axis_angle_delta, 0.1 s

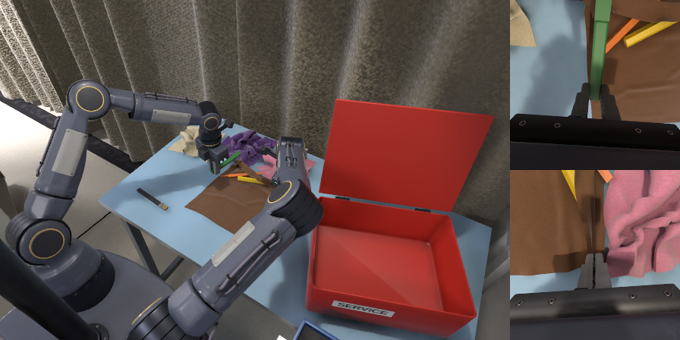R 653 -136 30, 17 13 -98, 98 0 17, 1. L 563 86 72, 0 0 -100, -20 -98 0, 15. Base. Camera -18 -448 868, 59 37 -72, 54 -84 0

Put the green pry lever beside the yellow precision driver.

right position: 0.0 0.0 0.0; gripper: 0.0
left position: 0.1 -0.2 0.0; rotation: 0.00 0.02 -1.00 2.5; gripper: 0.9
base: 0.0 0.0 0.0
